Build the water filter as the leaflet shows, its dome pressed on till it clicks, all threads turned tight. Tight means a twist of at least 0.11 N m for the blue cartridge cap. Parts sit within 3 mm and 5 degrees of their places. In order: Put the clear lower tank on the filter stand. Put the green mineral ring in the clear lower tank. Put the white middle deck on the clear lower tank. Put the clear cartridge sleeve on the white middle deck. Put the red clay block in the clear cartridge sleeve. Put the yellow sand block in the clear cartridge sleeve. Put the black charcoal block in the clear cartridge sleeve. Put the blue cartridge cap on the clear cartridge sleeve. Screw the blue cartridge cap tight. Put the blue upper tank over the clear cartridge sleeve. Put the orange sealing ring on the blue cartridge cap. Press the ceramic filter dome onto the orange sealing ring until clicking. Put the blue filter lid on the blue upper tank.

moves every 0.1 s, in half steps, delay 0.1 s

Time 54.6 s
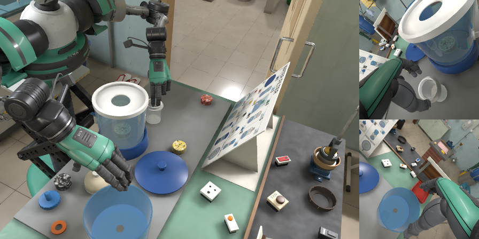C542 R468634347500600500599500483096t515488623i521606624m504606625r487607622l472604602e373629359 L492668462501600500482500598064t515492625i524414625m506413625r490460566l478461560e487634569

L500532500t501496500
L499528503500500500500t500499500
L498516501t500496500i500503500m500503500
Lt500501500i500501500m500501500
hold
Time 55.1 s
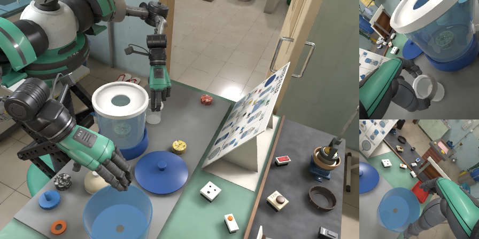C542 R468634347500600500599500483096t515488623i521606624m504606625r487607622l472604602e373629359 L492674462500600500482500598058t515489625i523417625m506416625r490460566l478461560e486636570

L500498500t500498500i500503500m500503500
Lt500496500i500505500m500505500
Lm500505500
Lt500501500i500505500m500500499
Lt500494500i500502500m500503499r500500499
Lt501486499i500504500m500506499r500500497l501500498
Lt501480498i499507499m500508499
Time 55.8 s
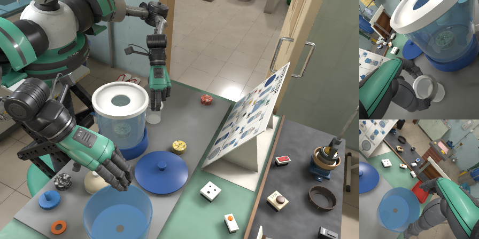C542 R468634347500600500599500483096t515488623i521606624m504606625r487607622l472604602e373629359 L493674462500600500482500598055t515490625i524421626m506419625r490460566l478461560e486636570

Lt501483498i499509499r500500497l501500497
Lt501482497i499511498m500509498r500500497
Lr500500497l501500497
Lr500500497
L500494500r500500497l500500498
L500464500t502482498l500500498e506482499
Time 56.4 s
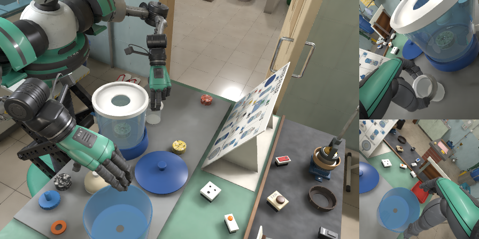C542 R468634347500600500599500483096t515488623i521606624m504606625r487607622l472604602e373629359 L493674462500600500482500598051t515487624i524421625m506421625r490460560l480461555e486636570

L501428502r500499497l500499498
L503394503
L504374505
L506364504500498500500m500507499r499499499l500499499
L505364497e524448462
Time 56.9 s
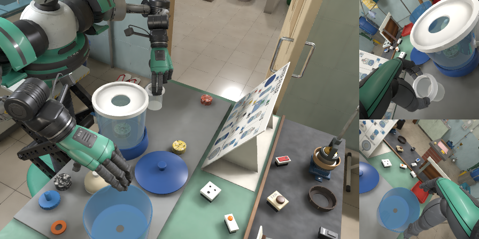C542 R468634347500600500599500483096t515488623i521606624m504606625r487607622l472604602e373629359 L493653462500600499482501598051t515487625i524421625m506422625r491459557l479460552e489629567

L499368483501498502500
L488376468r500498499l500499499
L467400443
L448428421
L430462407500498500500e514452397
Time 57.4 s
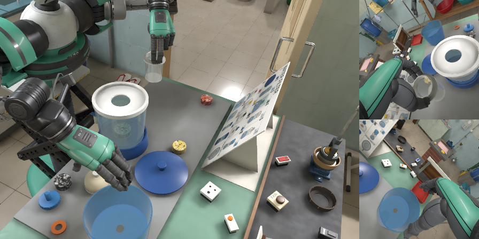C542 R468634347500600500599500483096t515488623i521606624m504606625r487607622l472604602e373629359 L490619456499600499481500598051t515487625i524421625m506422625r490457556l478458551e496615551

L419488401e505458401
L418514412
L427532432
L452542463
L479540488
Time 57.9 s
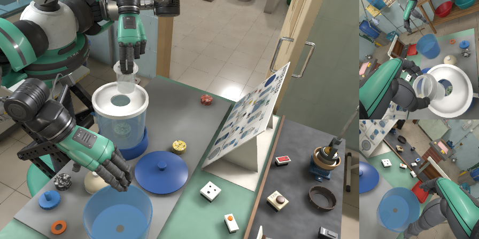C542 R468634347500600500599500483096t515488623i521606624m504606625r487607622l472604602e373629359 L470617432499600500480499598051t515487625i524421625m506422625r490457556l478458551e498607526

L496524500
L501508502
hold
hold
L497520499501500497500
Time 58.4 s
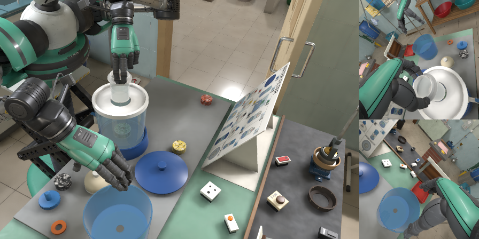C542 R468634347500600500599500483096t515488623i521606624m504606625r487607622l472604602e373629359 L467623430499600500480500598051t515487625i524421625m506422625r490457556l478458551e498609525

L497540499499500494500
L497548499
L500548500
L500550500
L498550501
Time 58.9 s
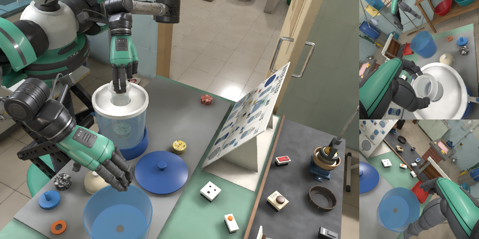C542 R468634347500600500599500483096t515488623i521606624m504606625r487607622l472604602e373629359 L467633430502600499480501598051t515487625i524421625m506422625r490457556l478458551e498614526

L500546500
L500540500e501512511
L500524500e501504506
hold
hold
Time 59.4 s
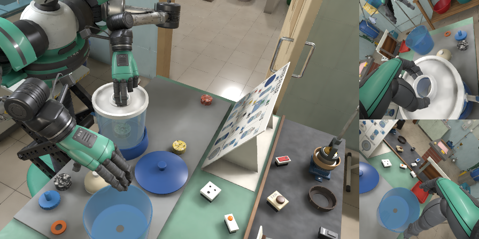C542 R468634347500600500599500483096t515488623i521606624m504606625r487607622l472604602e373629359 L467644430502600499480501598051t515487625i524421625m506422625r490457556l478458551e499618528

hold
Lt502486498i499508499m500506498
Lt500495500i500503500m500502500
Lt500501500i500499500m500499500
Lt500501500i500498500m500498500
Lt500501500i500498500m500498500
Lt500502500i500498500m500497500
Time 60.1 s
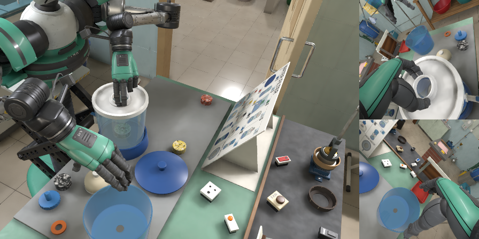C542 R468634347500600500599500483096t515488623i521606624m504606625r487607622l472604602e373629359 L467644430502600499480501598055t515489625i524419625m506420625r490457556l478458551e499618528

Lt500504500i500496500m500495500r500501501l500501501
Lt500503500m500494500r500501502
Lt500501500m500494500r500502506l501502505
Lm500498500r500501504l501501504
L500496500m500501500r500501507
L501480502i499500500r500501505l501501503
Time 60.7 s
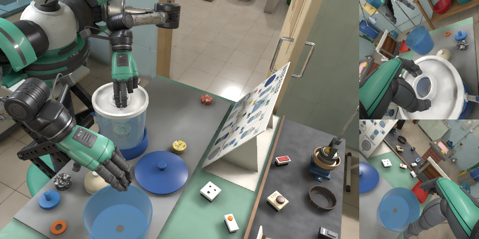C542 R468634347500600500599500483096t515488623i521606624m504606625r487607622l472604602e373629359 L467644430502600499480501598063t515492625i524415625m506413625r490459561l479460555e499618528

L505464506t500497500i499503500m500502500r500501504l500501504
L527462521t500498500i500502500m500501500
L555470538t500492500i500504500m500503500r500500499l500500501
L582486559t500499500i500501500m500501500r500500501l500500501
L598500574t500493500i500504500m500504500r500500499l501500500
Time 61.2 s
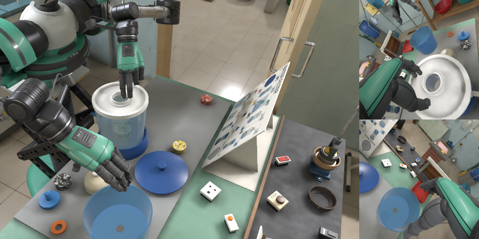C542 R468634347500600500599500483096t515488623i521606624m504606625r487607622l472604602e373629359 L473637434502600499480501598057t515489625i524417625m506416625r490460566l478461559e499617533

L603514580t500502500i500499500m500501500r500500501l500500501
L600528579i500499500
L597542576503502501500e471520586
L593552576
L590560575
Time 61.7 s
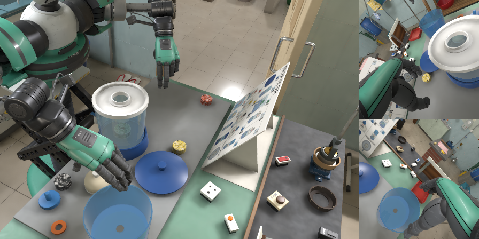C542 R468634347500600500599500483096t515488623i521606624m504606625r487607622l472604602e373629359 L500642455501600499481501598055t515488625i524418625m506418625r490460566l478461560e494623558

L585568575
L582572572500502500500
L579576571501502502500
L578578570
L578578570
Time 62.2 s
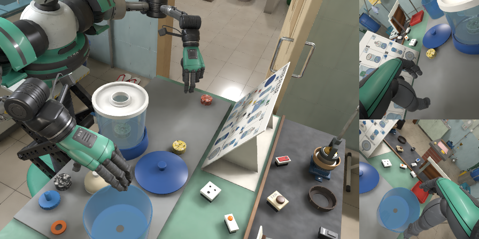C542 R468634347500600500599500483096t515488623i521606624m504606625r487607622l472604602e373629359 L523661475500600500482500598056t515488625i524418625m506418625r490460566l478461560e485628573

L579576571
L578570570e495510504
L565556556e501508497
L547538540e504508494
L524518520
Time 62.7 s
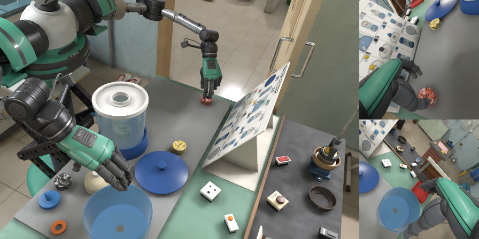C542 R468634347500600500599500483096t515488623i521606624m504606625r487607622l472604602e373629359 L544680493500600499482501598056t515489625i524418625m506418625r490460566l478461560e483632576

L507504506
L500498500500502500500
hold
hold
L498518501500498500500
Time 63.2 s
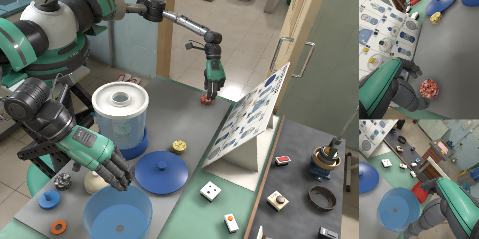C542 R468634347500600500599500483096t515488623i521606624m504606625r487607622l472604602e373629359 L547682496500600499483501599056t515489625i524418625m506418625r490460566l478461560e483633575

L498536501t500498500i500502500m500502500
L498540501t500496500r500500499l501500499
L500532500t500498500r499500500l501500500
L500518500t500495500i500502500m500502500r500500499l500500499
Lt500501500i500501500m500501500r500500501l500499500
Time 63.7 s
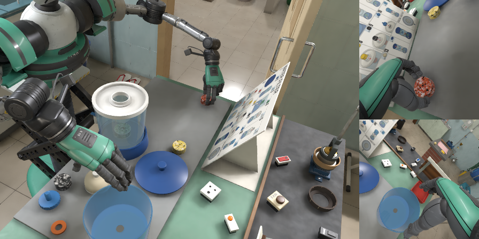C542 R468634347500600500599500483096t515488623i521606624m504606625r487607622l472604602e373629359 L547690496499600499482501598052t515486625i524420625m506419625r490460566l479461559e483635575

Li500499500r500499500
Lt500498500i500503500m500502500r500500501
Lt500495500i500505500m500505500
Ll500501500
Lt500495500i500505500m500505500
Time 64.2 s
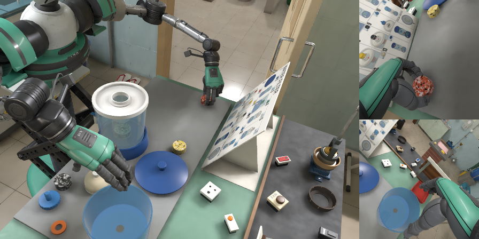C542 R468634347500600500599500483096t515488623i521606624m504606625r487607622l472604602e373629359 L547691496500600499482501598045t515483625i524423625m506423625r490460567l479460559e483635575

Lt500499500i500501500m501500500r500500499
Lt500493499i500503500m500502500r500500498l501500499
Lt501487498i499505499m500504499r500500497l501500497
Lt501485497i499507499m499506498r500500497
Lm500507498r500500497l501500497
Lt501485497i499509499m500508498r500500497l501499497
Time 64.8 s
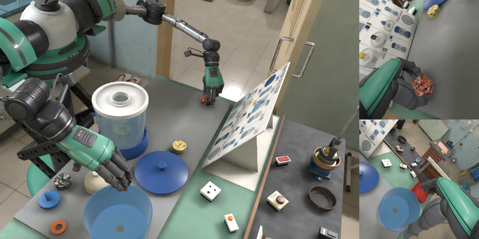C542 R468634347500600500599500483096t515488623i521606624m504606625r487607622l472604602e373629359 L547691496500600499482501598042t515481625i524424625m506425625r490460564l479461557e483635575

Lr500500497
Lr500500497l500500498
Lr500500497l500500498
L499496498
L496476495
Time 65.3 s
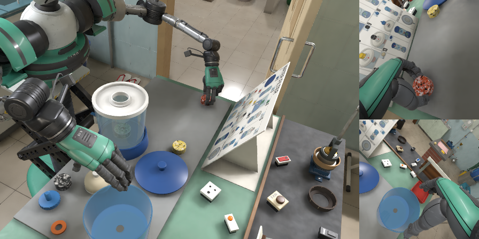C542 R468634347500600500599500483096t515488623i521606624m504606625r487607622l472604602e373629359 L547691496500600499482501598041t515481624i524425626m506425625r490460559l479461553e483635575

L487450486r500499498l500499499
L465430468
L442422445
L428418434r499499499l500499499
L422416432e508476494
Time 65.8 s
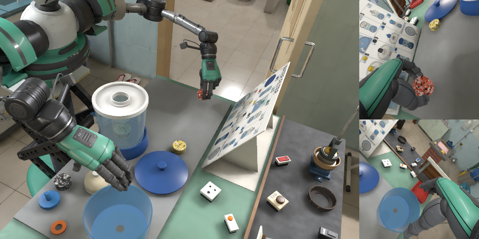C542 R468634347500600500599500483096t515488623i521606624m504606625r487607622l472604602e373629359 L540677489500600499482501598041t515481624i524425626m506425625r491460557l479459552e483632576

L421416435500500500500e514476487
L420414438r500498499e518480481
L416416437e522482472
L416416437
L413424436500498500500
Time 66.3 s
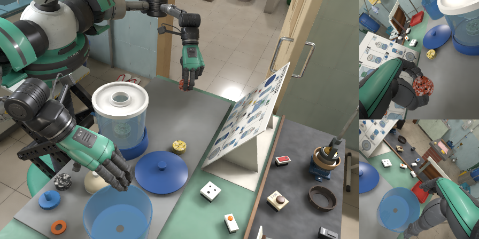C542 R468634347500600500599500483096t515488623i521606624m504606625r487607622l472604602e373629359 L518655471500600500482500598041t515481624i524425626m506425625r490458556l478459551e487626572

L410428434
L406436431
L403446428499500503500e531470424
L400462423e527468415
L400476418
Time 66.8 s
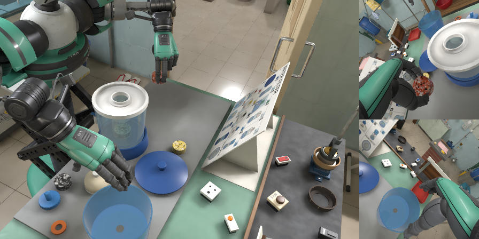C542 R468634347500600500599500483096t515488623i521606624m504606625r487607622l472604602e373629359 L493636453500600500481500598041t515481624i524425626m506425625r490457556l478459551e495620555

L402492417
L409508423
L433516441
L458520462
L482514484
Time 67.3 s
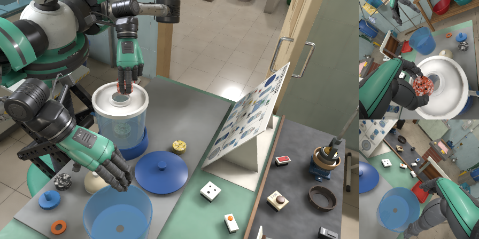C542 R468635347500600500599500483096t515488623i521606624m504606625r487607622l472604602e373629359 L469636432500600501481499598041t515481624i524425626m506425625r490457556l478459551e499615529

hold
L501498502
L500498500
hold
L502504499
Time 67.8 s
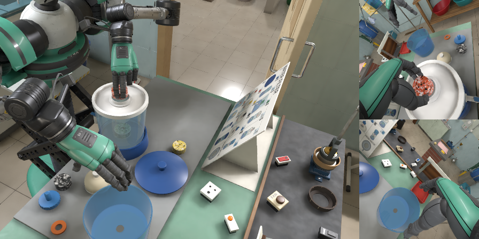C542 R468634347500600500599500483096t515488623i521606624m504606625r487607622l472604602e373629359 L466637430500600500481500598041t515481624i524425626m506425625r490457556l478459551e499616527

L503508501
L503510503501498502500
L501510502
L500510500500500500500e502498508
L500510500
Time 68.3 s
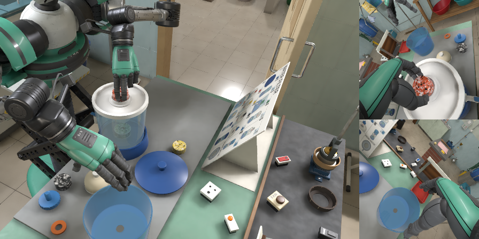C542 R468634347500600500599500483096t515488623i521606624m504606625r487607622l472604602e373629359 L467640430499600500480499598041t515481624i524425626m506425625r490457556l478459551e499617527

hold
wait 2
L498500501t500492499i500504499m500504499
Lt501500500i500501500m500501500
Lt500501500i500499500m500499500
Lt500501500i500498500m500498500
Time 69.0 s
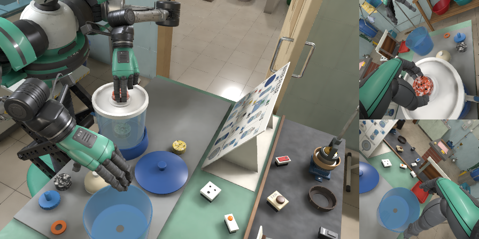C542 R468634347500600500599500483096t515488623i521606624m504606625r487607622l472604602e373629359 L467641430499600500480500598043t515482625i524425626m506425625r490457556l478459551e499617528

Lt500501500i500497500m500497500
Lt500502500i500497500m500497500
Lt500504500i500496500m500496500r500501504l500500502
Ll500501503
Lr500502507l501502506
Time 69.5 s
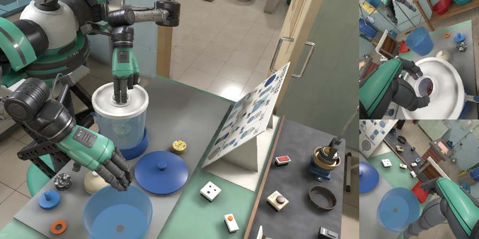C542 R468634347500600500599500483096t515488623i521606624m504606625r487607622l472604602e373629359 L467641430499600500480500598050t516485625i524420626m506421625r490458557l478459551e499617528

hold
L504494505t499505500i500496500m500495500r500500503l500500503
L512484512t499510500i500490500m500490500r500500502l500500502
L531478530500498500500t500510500m500490500r500500502l500500502
L556480555500494500500
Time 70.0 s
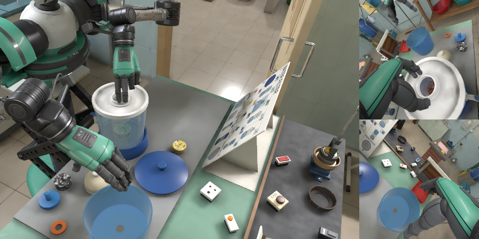C542 R468634347500600500599500483096t515488623i521606624m504606625r487607622l472604602e373629359 L468640431499600500480500598062t515492625i524414626m506414625r490459564l478460558e499616529

L577484577500488500500r500500502
L589488589500480500500
L590492590500474500500
L590492590500470500500
L590494590502468499500i500499500e467494586
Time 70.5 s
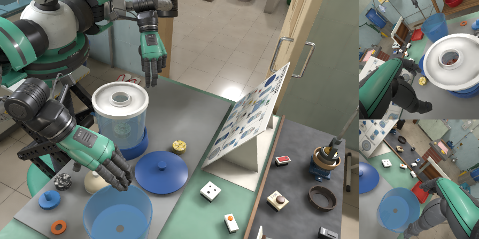C542 R468634347500600500599500483096t515488623i521606624m504606625r487607622l472604602e373629360 L489636451499600499466501594075t515498625i524409626m506408625r490459566l478460559e496618553

L592496590502468499500
L590496590502468499500
L590496590502468499500
L590494590500468500500
L588496591500470500500
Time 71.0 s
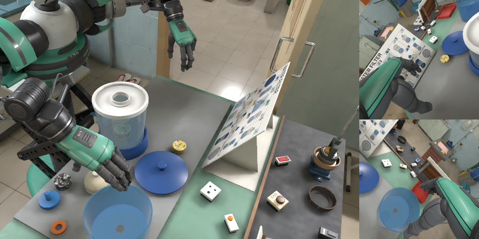C542 R468634347500600500599500483096t515488623i521606624m504606625r487607622l472604602e373629359 L513634476500600499440500580075t515498625i524408626m506408625r490459566l478460559e486618574

L587494592502474499500
L587494592502480499500
L575496582502486499500
L559498565
L538498540
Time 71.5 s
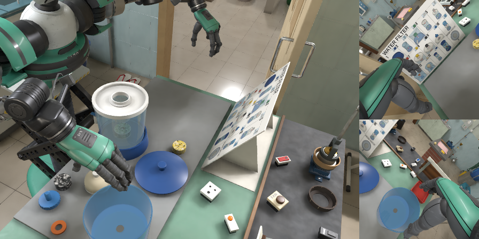C542 R468634347500600500599500483096t515488623i521606624m504606625r487607622l472604602e373629359 L536633500499600499424500565075t515498625i524408626m506408625r490459566l478460559e478618583

L516500517
hold
hold
hold
hold
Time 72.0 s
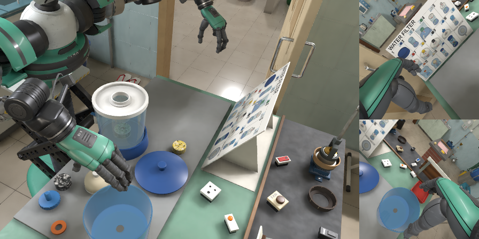C542 R468634347500600500599500483096t515488623i521606624m504606625r487607622l472604602e373629359 L541633506500600499424500565075t515498625i524408626m506408625r490459566l478460559e477618585

B500501500
B500508500
B499521500
B498533500
B497538501
B497535501
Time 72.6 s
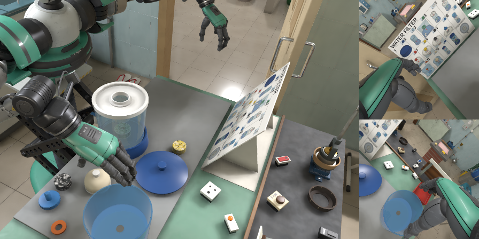C542 R471635353500600501599500483096t515488623i521606624m504606625r487607622l472604602e376629367 L544633511500600500424500565075t515498625i524408626m506408625r490459566l478460559e480618592

B498524500
hold
hold
hold
hold
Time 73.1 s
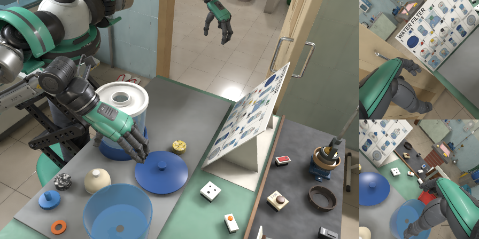C542 R475634364500600500599500483096t515488623i521606624m504606625r487607622l472604602e380629377 L548633523500600499424500565075t515498625i524408626m506408625r490459566l478460559e483618602

hold
hold
hold
hold
hold
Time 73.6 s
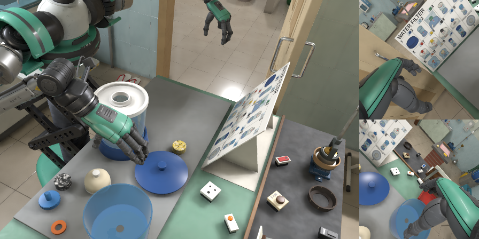C542 R475634364500600500599500483096t515488623i521606624m504606625r487607622l472604602e380629377 L548633523500600499424500565075t515498625i524408626m506408625r490459566l478460559e483618602

hold
L490512478t500497500i500503500m500504500
L479526450500502500500t500491500i500508500m500510500
L470542421500508500500t500490500i500510500m500505500
L463554400500516500500t500496500i500504500m500505500
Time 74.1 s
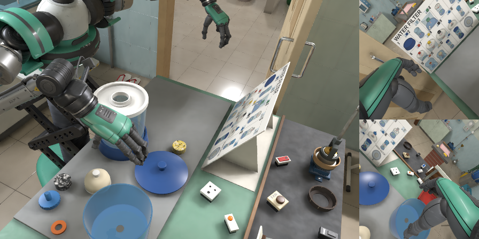C542 R475634364500600500599500483096t515488623i521606624m504606625r487607622l472604602e380629376 L546636518500600499424500565068t515495625i524412626m506413625r490459566l478460559e485619600

L460562393500524500500t500497500i500503500m500503500
L460562393500530500500t500497500r500500499
L461560392497534499500t500499500r500501500e535526442
L463560391497536499500t500498500i500502500m500502500e534524436
L465558391500538500500t499500500i499500500m500501500e535526427
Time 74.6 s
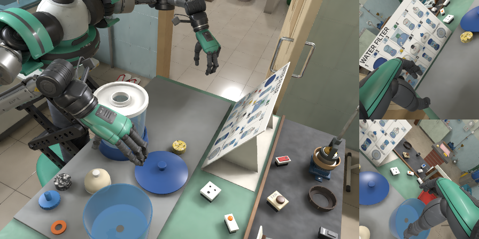C542 R475634364500600500599500483096t515488623i521606624m504606625r487607622l472604602e380629376 L536652489499600500441500581055t515488625i524418626m506418625r490460566l478460559e495626587

L466558388500538500500m500499500e530530418
L466556388497536499500i500499500m500499500e524530414
L466554388497536499500e519528408
L468554387499536498500e513528399
L470550386499534498500e506524394
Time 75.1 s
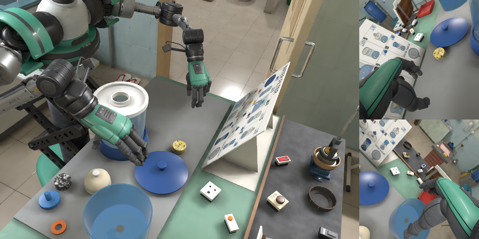C542 R475634364500600500599500483096t515488623i521606624m504606625r487607622l472604602e380629376 L526668459499600500472500596055t515488625i524418626m506418625r490460566l478460559e502633563

L471550384497530499500e498522391
L472548387498524501500e489518390
L477538407497514499500
L484528432499506498500
L493514466
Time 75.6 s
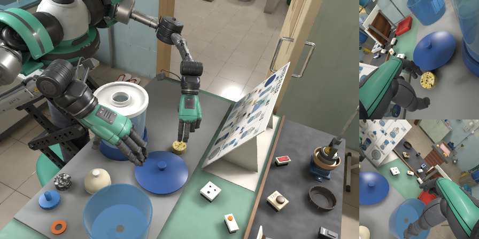C542 R475634364500600500599500483096t515488623i521606624m504606625r487607622l472604602e380629376 L518681429498600500497500600055t515488625i524418626m506418625r490460566l478460559e501639535

hold
hold
L501500502
hold
hold
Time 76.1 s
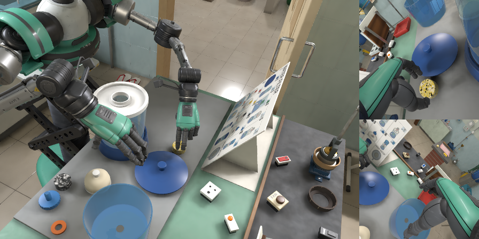C542 R475634364500600500599500483096t515488623i521606624m504606625r487607622l472604602e380629376 L517683424499600500497500600055t515488625i524418626m506418625r490460566l478460559e500639530

L502516499
L502532499497500499500t500498500i500502500m500502500
L500536500t501496500r500499499
L500530500t500499500r500499500
L500518500t500496500i500502500m500502500r500500499
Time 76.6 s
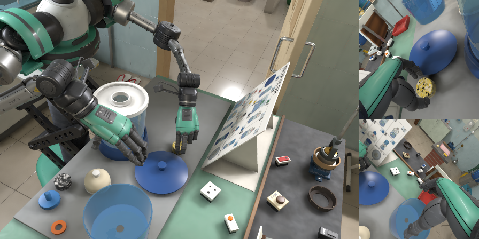C542 R475634364500600500599500483096t515488623i521606624m504606625r487607622l472604602e380629376 L517688424499600499497501600052t515486625i524419626m506420625r490460566l478460559e499642530

Lt500501500i500501500m500501500r500500501
hold
Lt500498500i500503500m500503500
Lt500495500i500505500m500505500
Li500505500m500505500
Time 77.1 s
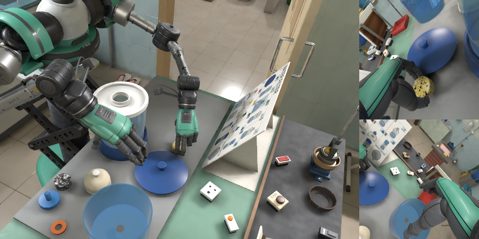C542 R475634364500600500599500483096t515488623i521606624m504606625r487607622l472604602e380629376 L517690424499600498497502600049t515485625i524421626m506422625r490460567l478460559e499643530

Lt500500499i500506500m500505500
Lt500495499i500503499m500502499r500500499
Lt501489498i499504499m500503499r500500497l500500498
Lt501482497i499505499m500504498
Lt501484498r500500497l501499497
